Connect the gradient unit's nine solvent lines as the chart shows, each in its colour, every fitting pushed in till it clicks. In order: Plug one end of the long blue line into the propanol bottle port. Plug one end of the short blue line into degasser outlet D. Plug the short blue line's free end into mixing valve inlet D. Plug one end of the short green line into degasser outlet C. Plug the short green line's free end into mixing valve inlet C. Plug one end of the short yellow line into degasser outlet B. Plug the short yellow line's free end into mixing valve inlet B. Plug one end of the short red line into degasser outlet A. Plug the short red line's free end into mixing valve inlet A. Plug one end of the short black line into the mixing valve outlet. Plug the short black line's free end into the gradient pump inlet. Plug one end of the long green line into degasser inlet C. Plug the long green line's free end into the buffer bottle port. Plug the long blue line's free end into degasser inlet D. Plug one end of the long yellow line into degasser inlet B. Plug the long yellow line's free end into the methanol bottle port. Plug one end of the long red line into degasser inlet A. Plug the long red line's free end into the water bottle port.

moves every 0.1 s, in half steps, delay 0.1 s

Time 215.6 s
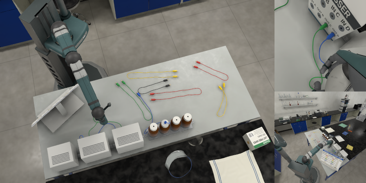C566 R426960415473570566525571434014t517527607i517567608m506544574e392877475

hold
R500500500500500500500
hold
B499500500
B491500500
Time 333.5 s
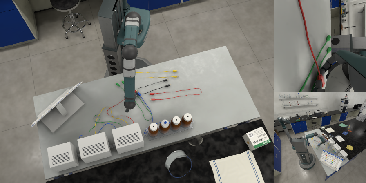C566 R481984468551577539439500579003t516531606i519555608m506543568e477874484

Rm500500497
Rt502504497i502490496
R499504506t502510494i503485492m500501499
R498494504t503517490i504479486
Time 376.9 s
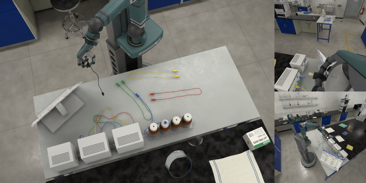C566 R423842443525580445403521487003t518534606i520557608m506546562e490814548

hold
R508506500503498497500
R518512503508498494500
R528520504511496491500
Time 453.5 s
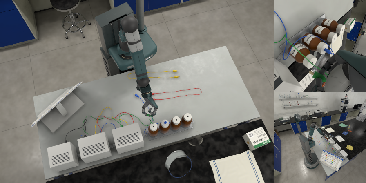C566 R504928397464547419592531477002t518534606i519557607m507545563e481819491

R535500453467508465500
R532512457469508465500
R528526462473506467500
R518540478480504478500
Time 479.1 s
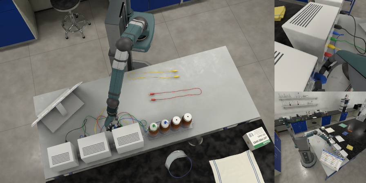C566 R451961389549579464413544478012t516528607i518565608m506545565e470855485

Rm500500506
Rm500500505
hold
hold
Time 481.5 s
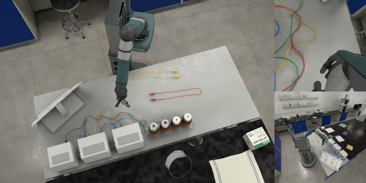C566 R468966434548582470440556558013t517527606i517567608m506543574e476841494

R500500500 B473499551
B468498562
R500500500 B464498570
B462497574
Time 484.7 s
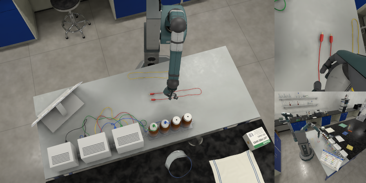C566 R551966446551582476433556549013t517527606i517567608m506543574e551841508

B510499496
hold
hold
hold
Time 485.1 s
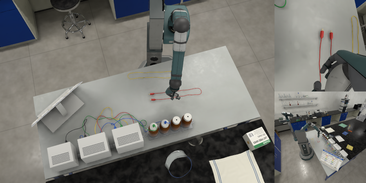C566 R553966446551582476434556550013t517527606i517567608m506543574e554841508

hold
R507496537512512501500 B500500500
R511492572521526503500
R518490594527534505500
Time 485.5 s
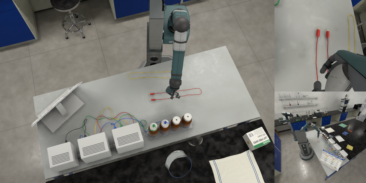C566 R554965453549584478438552559013t517527606i517567608m506543574e554839510

R518492598530534507500
R518498598534532510500
R518502598535532512500
R518510598532530515500
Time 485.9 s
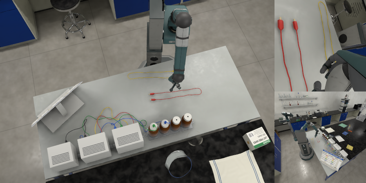C566 R557965474538591486452532582013t517527606i517567608m506543574e557836513

R517518597533528517500
R517534588531526518500
R513546572529522519500
R509556545523518515500
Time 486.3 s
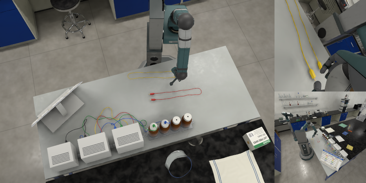C566 R560970491526596498465511593013t517527606i517567608m506543574e559837511

R504556521514512511500
R501538506507506505500
hold
hold
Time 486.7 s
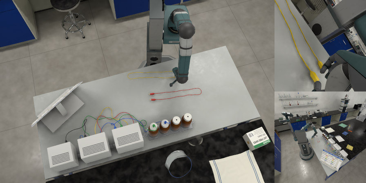C566 R561979495520598506471500596013t517527606i517567608m506543574e561846503

hold
R500500500
R501502502
R500508509
R498516514
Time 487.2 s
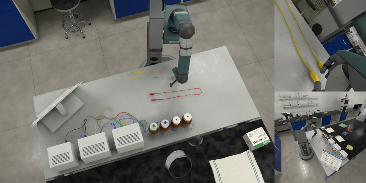C566 R561980496520598506471500596013t517527606i517567608m506543574e561847503

R498526510
R498532505
R500528500
R500518500t500505500i500495500
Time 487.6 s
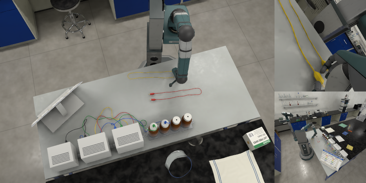C566 R560986497520598506471500596013t517527606i517567608m506543574e561851500

R500510500
hold
Ri500496501
hold
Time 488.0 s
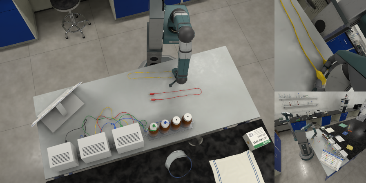C566 R560986498520598506472500596007t517532606i518563607m506543574e561851499

Rt500502500i500496501
Rt501499500i500500501
Rt501501499i500499500m500500498
R498506496501498497500m500500497
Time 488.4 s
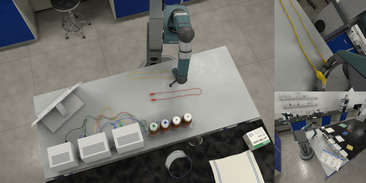C566 R560986498520598506472500596006t517532606i518561606m506543574e561851499

R498504496505486487500t500502499i500497500m500500497
R496504497507474474500t500502500m500500497
R496504497511470468500m500500497
R496504497514470466500m500500497
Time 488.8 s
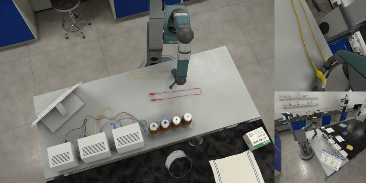C566 R560986498532593515458500591004t517533605i518561606m506543569e559853498

R499504498519470466500m500500497
R499504498521472465500m500500497
R497506499522474464500i500497500
R497506499523478466500i500498500
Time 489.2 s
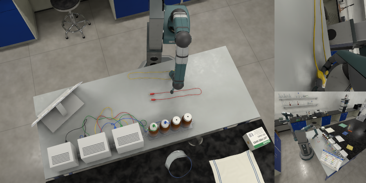C566 R561985498549580536441500581004t517533605i518561606m506543566e556860494

R500506500516486479500t500501500i500499500m500500501
R500506500t500499500i500501500
Rt500497501i500502500
hold
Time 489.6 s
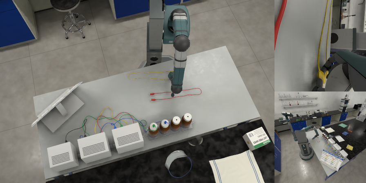C566 R561985499553572544436500577004t517533605i518561606m506543567e556864492

Rt501498501
Rt501500501i499502502m500500508
Rt502502500i500500501m500500506
Rt502503500i500499501m500501501
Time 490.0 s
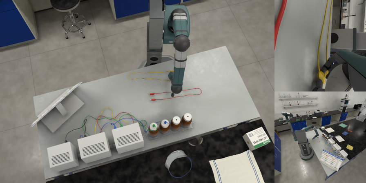C566 R561985499553572544436500577005t516532605i518562605m507543572e556864492

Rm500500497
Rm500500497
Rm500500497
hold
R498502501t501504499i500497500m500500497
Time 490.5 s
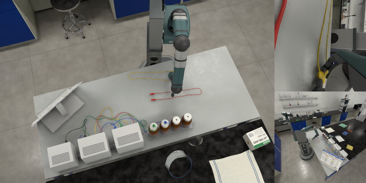C566 R561985498553572544436500577005t517533605i518562606m507544568e556864492

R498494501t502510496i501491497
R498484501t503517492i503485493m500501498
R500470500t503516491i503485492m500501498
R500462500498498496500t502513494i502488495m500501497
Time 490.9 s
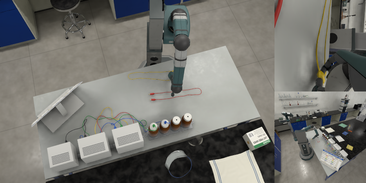C566 R561982499554572544436500577002t518535605i519560606m507545565e556861494

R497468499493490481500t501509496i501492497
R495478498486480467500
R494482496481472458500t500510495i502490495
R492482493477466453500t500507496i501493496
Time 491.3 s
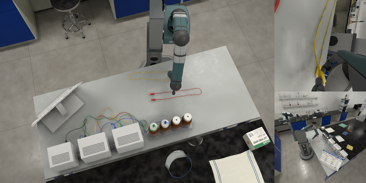C566 R561977498560566545430516570002t518536605i519560607m507545563e554856496

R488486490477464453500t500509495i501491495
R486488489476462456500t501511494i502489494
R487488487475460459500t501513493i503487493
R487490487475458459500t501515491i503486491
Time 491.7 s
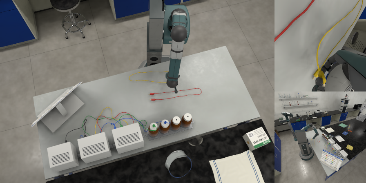C566 R558973496567553552426550545001t518536605i519559607m507545563e551851500

R486492485474456461500t502517490i502484490
R486494485475456463500i499485490
R488492484475454468500t504517490
R488494484475452468500
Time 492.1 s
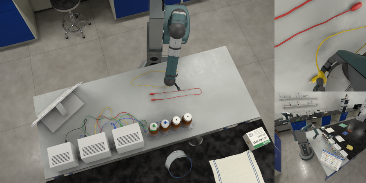C566 R555971494562545564435575511000t516536605i519559606m507545563e548847503

R488494484476450470500
R488496484477448471500
R488496484476446474500
R488496486477446476500
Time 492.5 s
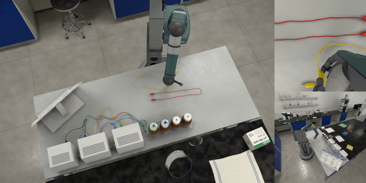C566 R552970490543546578458586472000t516537605i519559606m507545563e547844506

R488496486478446478500
R488496486477446480500
R491496487479446484500
R493496490481448485500
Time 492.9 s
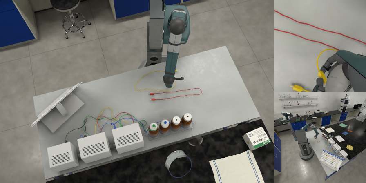C566 R548969488518555582486584447000t516537605i519559606m507545563e548842508

R491498491485454487500
R492498493487460491500t503513493i502487493
R496498496491476496500t503509495i502491495m500501498
Rt502506498i499494497m500501499
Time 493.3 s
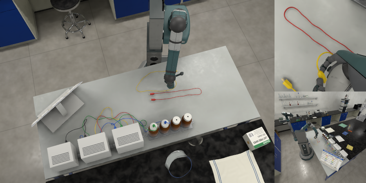C566 R546969486500561579507579439000t516536605i522559606m507545563e549840509

hold
Rt502507497
R500500500500500500500
B499500500
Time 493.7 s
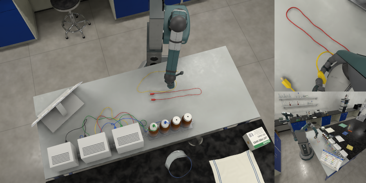C566 R546969486499562578508578438002t517535606i518559606m507546562e549840509

B491500500
R498500501 B477500501
B461500501
R494500501 B449500500
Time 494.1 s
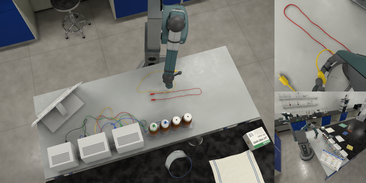C566 R541969486499562578508578438002t517535606i518559606m507546562e545840510

B444500500
Rt501509496i501492497m500499501 B446500500
B454500501
B467500500
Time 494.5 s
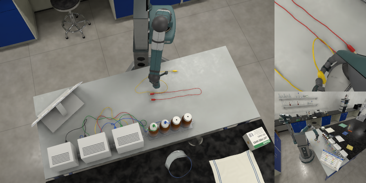C566 R518969487499562578509578438002t517535606i518559606m507545562e523840510

B483500500
hold
hold
hold
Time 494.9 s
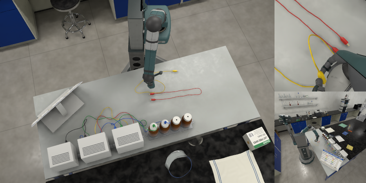C566 R512969487499562578509578438002t517535606i518559607m507545563e514840510

hold
R484496477494482496500
R469492455486464494500
R458488438482452491500
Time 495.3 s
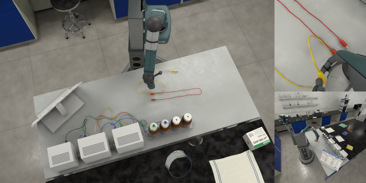C566 R510969484494564576515576437002t517535606i518559607m507545563e514840510

R454488433480446492500t502511494i502490494
R455488431479442494500t502513493i502488493
R456488433480440496500t503515491i503487492
R456488433481440498500t503517490i503485491
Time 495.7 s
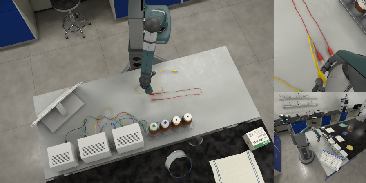C566 R498967467467576556547565440001t517536606i518558606m507545563e511842509

R455490431480442501500t503519489i504484490
R455490431481442503500t503519489i504483489
R456490433482440504500
R456490433481440507500
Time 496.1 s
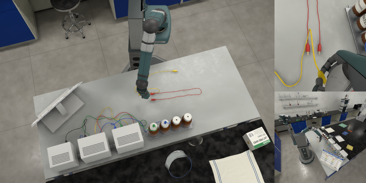C566 R488965452448580528568559457000t517536605i519558606m507545563e509844508

R456490433482440509500
R456492433484440512500
R456492433485442514500
R457492430484442517500
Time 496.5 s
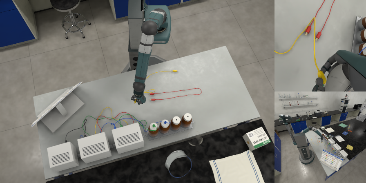C566 R480963438437578498576561479000t517536605i519558606m507545563e508846507

R457494430485442519500
R458494429486442520500
R462494427486444522500
R467496429489446523500
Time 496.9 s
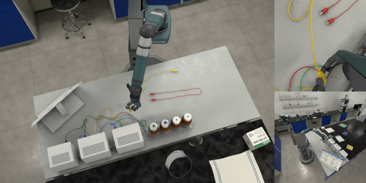C566 R470961420436566459570571506000t517536605i519558606m507545563e505852503

R474498433489448523500
R481498438491454522500
R490498443492460520500
R500498451495474512500
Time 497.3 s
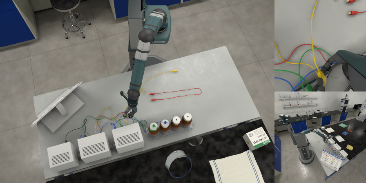C566 R466960405445554436553582522000t517536605i519558606m507545563e503858500

R508498458496488506500t502517490i503484490
R507500474498496501500t502515492i503486492
Rt502511495i502489494m500501499
Rt502508497i501492496
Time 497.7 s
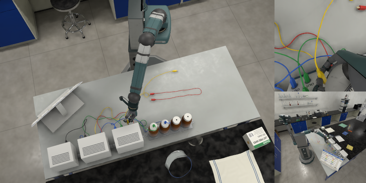C566 R467960399448552432550583524001t517536606i518558606m507545562e504862497

hold
hold
hold
R500498500
